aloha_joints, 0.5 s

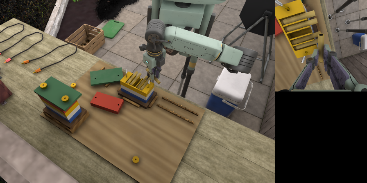R joints -55 107 53 132 48 106 37, 469 -76 160, -7 4 -100, -81 59 8, 13. Torso joints 617. Base. Camera 1076 -22 824, -59 -13 -80, -21 98 0
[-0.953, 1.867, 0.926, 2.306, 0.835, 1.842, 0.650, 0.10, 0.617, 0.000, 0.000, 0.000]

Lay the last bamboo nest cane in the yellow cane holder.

[-0.777, 1.867, 0.861, 2.322, 0.869, 1.827, 1.246, 0.00, 0.617, 0.000, 0.000, 0.000]
